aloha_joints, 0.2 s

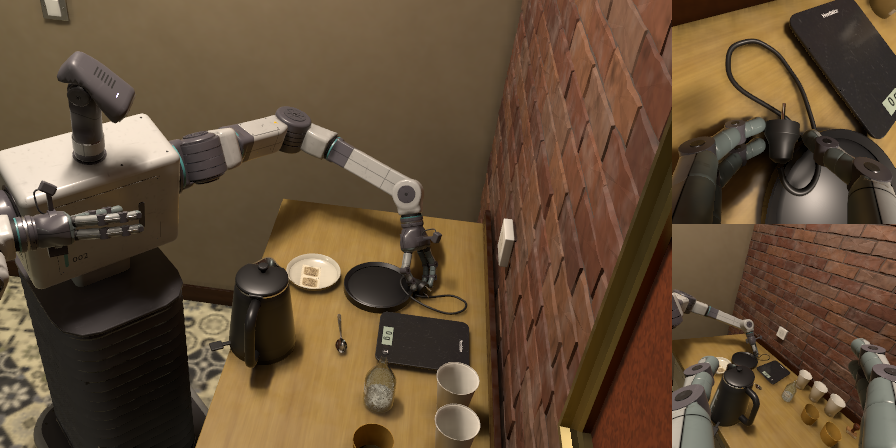R joints 57 32 -6 126 -77 69 -125, 391 -58 503, 15 99 -7, 90 -11 42, 126, tips 0 -75 146, 12 74 147, -12 74 147. L joints 126 115 -127 84 -67 53 -122, 444 675 31, 56 -19 -81, 7 -96 28, 36, tips 0 27 146, 12 -26 147, -12 -26 147. Torso joints 198. Camera 1429 -423 1286, -62 51 -60, 60 80 5
[2.197, 2.005, -2.214, 1.465, -1.174, 0.923, -2.130, 0.29, 0.000, 0.027, 0.146, 0.012, -0.026, 0.147, -0.012, -0.026, 0.147, 0.998, 0.554, -0.111, 2.205, -1.340, 1.211, -2.180, 1.00, 0.000, -0.075, 0.146, 0.012, 0.074, 0.147, -0.012, 0.074, 0.147, 0.198]

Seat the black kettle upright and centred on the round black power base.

[2.196, 2.007, -2.212, 1.466, -1.175, 0.924, -2.130, 0.19, 0.000, 0.015, 0.142, 0.012, -0.016, 0.144, -0.012, -0.017, 0.144, 0.999, 0.554, -0.111, 2.205, -1.340, 1.211, -2.180, 1.00, 0.000, -0.075, 0.146, 0.012, 0.074, 0.147, -0.012, 0.074, 0.147, 0.198]
